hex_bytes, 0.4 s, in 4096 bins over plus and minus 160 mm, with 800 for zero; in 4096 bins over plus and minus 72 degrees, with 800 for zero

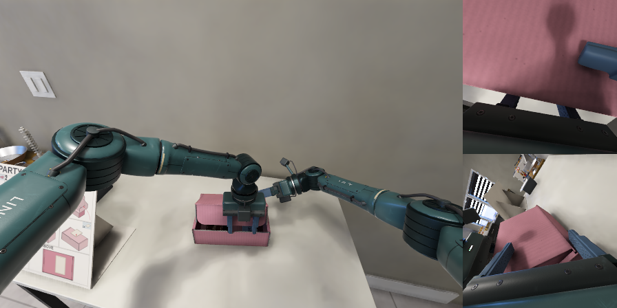R 81 474 465, -93 37 1, 26 62 74, 110. L 32 485 343, -1 100 -8, 100 1 -2, 60. Base. Camera 1361, 0 54 84, 100 0 0

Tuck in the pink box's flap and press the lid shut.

80080080080080080000F85F7FD80F807824816755800800800
